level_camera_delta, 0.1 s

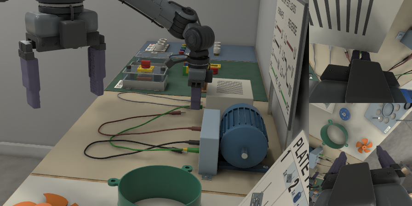R -133 210 608, 0 100 0, -81 0 -58, 94. L 134 455 1214, -1 100 0, -16 0 -99, 11. Base. Camera 513, 0 35 94, 100 -1 0

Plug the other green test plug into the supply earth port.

R501500500 L506498500500500499489
